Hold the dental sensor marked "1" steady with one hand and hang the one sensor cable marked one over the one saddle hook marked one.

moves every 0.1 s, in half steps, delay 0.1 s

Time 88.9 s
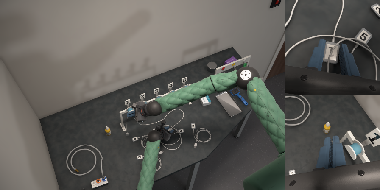C555 R465890484428567521495466594002e620800477 L532963499551564558575500434027e485936342

hold
hold
hold
hold
hold
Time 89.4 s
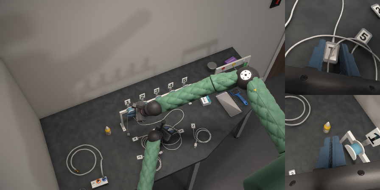C555 R465890484428567521495466594002e620800477 L532963499551564558575500434027e485936342

hold
hold
hold
hold
hold
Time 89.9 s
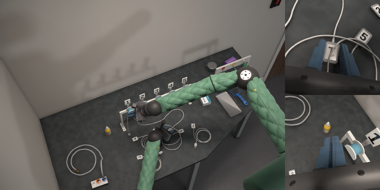C555 R465890484428567521495466594002e620800477 L532963499551564558575500434027e485936342

hold
hold
hold
hold
hold
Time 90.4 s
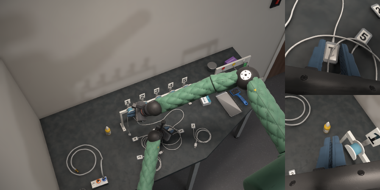C555 R465890484428567521495466594002e620800477 L532963499551564558575500434027e485936342

hold
hold
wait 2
R494500518
R486504536e469508489
R481508549499500502500e462506485
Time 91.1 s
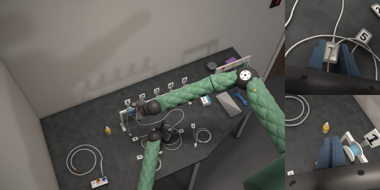C555 R464890487428567521495466594002e620800477 L532963499551564558576500434027e485936342

R480510551e461510484
R484510551e464516486
R491510543e469520489
R510512534e488520497
R525514517e501524505
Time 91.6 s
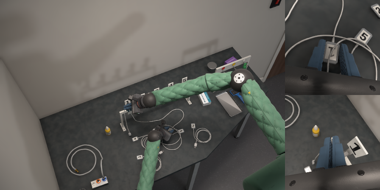C555 R459894500428566520495466594002e613801475 L532963499551564558575500434027e485937342

R533514510502502501500e509520508
R532514505e508520507
R526516499e506524506
R522518494
hold
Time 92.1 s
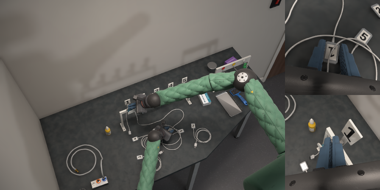C555 R466898503428566521496466594002e618803477 L532963499551564558576500434027e485936342

hold
R503498495
hold
hold
hold
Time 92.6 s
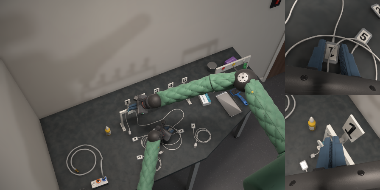C555 R466899503428566521496466594002e619805478 L532963499551564558575500434027e485936342

hold
hold
hold
R505498496
hold
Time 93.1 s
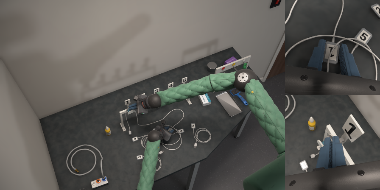C555 R466899503428566521496466594002e619805478 L532963499551564558575500434027e485936342

R505498496500500500510
R504496498
R503496502500500500514
R502496504
R503496499e488516497
R514482496e501510503
R526468492500500500506
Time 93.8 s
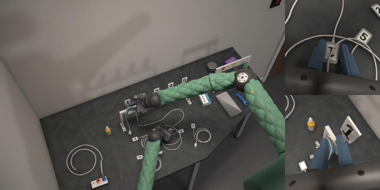C555 R466899504428566521496466594016e619805478 L532963499551564558575500434027e485936342

R535456483
R543452474500500500514
R549454459e537476508
R554458443500500500512e542476508 L503498499500500500510
R553464436 L503498499500500500508
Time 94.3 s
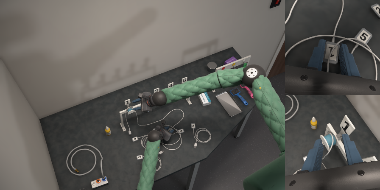C555 R474888499428566522497466594036e630799480 L532963499551564558576500434027e485936342

R550468437498500499506
R541476450
R529482461e515494502 L501496498
R517490478e503496499 L493482489
Re494500499 L483464478
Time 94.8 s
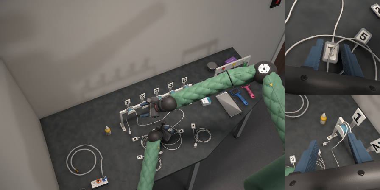C555 R485881485428566521497466594054e641796483 L532963499551564558576500434035e485936341

L473448466
L468438456499500502504
L473432452499494502500
L478428450500486500508e480494463
L485428445500478500500e493502457
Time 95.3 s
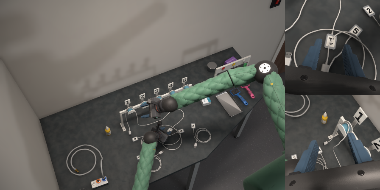C555 R486881484428566521496466594054e642795483 L525950490549564559577500436039e477933334

L494432443500472500503e500508456
L497440450499474502500e504508465
L499456465500482500500
L502474480500490500500
hold
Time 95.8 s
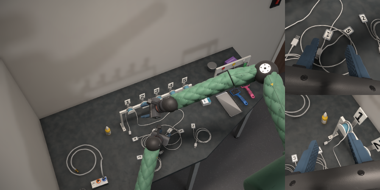C555 R486881484428566521496466594054e642795483 L522934477536564568588500453050e476934321

L503496499
L503496499500500500500
hold
hold
hold
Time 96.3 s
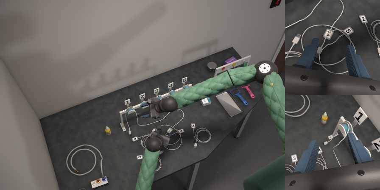C555 R486881484428566521496466594054e642795483 L521934476535565568589500455050e476934320

hold
hold
hold
hold
hold
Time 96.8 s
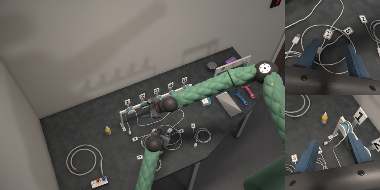C555 R486881484428566521496466594054e642795483 L521934476535565568589500455050e476934321

hold
hold
hold
hold
hold
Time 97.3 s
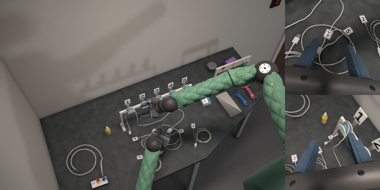C555 R486881484428566521496466594054e642795483 L521934476535565568589500455050e476934321

done
